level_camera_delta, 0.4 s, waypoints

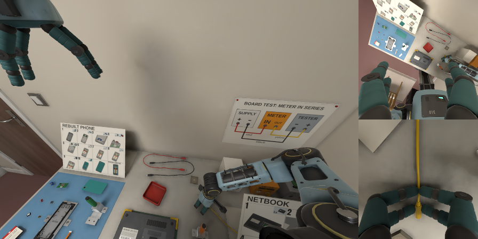R 136 730 229, 0 100 0, -74 0 -68, 0, tips 19 -7 109, 19 9 109, -19 12 108, -19 -13 108. L -256 78 267, 0 100 0, 94 0 34, 112, tips 19 66 131, 19 -66 131, -19 -66 131, -19 66 131. Base. Camera 1542, 0 61 79, 100 0 0

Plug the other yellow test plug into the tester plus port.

R501505500t500508493i500486489m500486490r500514490 L500500501 B500500500
